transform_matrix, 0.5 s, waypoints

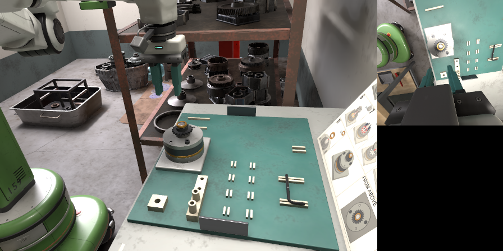R 695 -63 241, 0 0 -100, 100 -2 0, 36. Base. Camera 893 -651 507, -22 83 -52, 97 21 -8
matrix: 0.022 1.000 0.001 0.695 1.000 -0.022 0.001 -0.063 0.001 0.001 -1.000 0.241; gripper: 0.036
base: 0.000 0.000 0.000

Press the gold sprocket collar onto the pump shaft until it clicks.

done
